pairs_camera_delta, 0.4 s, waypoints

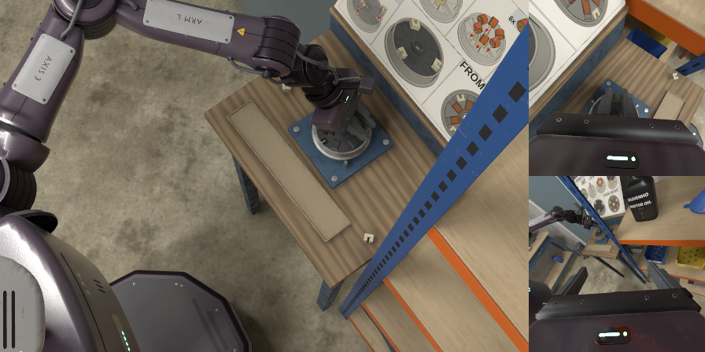R 150 429 886, 16 -68 72, 83 49 27, 110. L 184 -86 1257, 58 44 68, -40 89 -24, 16. Base. Camera 1291, -4 -28 -96

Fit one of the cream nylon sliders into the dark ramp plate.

R: position x=-1 y=+0 z=+0 | L: position x=+0 y=+1 z=+3 rotation rx=+0.0 ry=+0.1 rz=+0.0 grip=-8 | base forward=+0 left=+0 turn_left=+0.0
